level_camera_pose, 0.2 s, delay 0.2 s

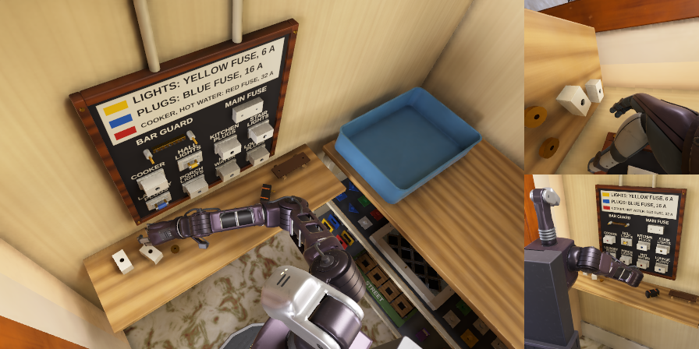R -246 1005 435, -44 72 54, -80 -6 -59, 75, tips 13 -5 105, 20 83 105, 5 83 106, -8 34 55, -18 33 49. Base. Camera 1906, 7 83 55, 100 -8 0
R438751359456572554420494441075t500500500i500500500m500500500r500500500l500500500 B500500500

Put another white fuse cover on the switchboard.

R417759344480594526421500439075r500499500l500499501
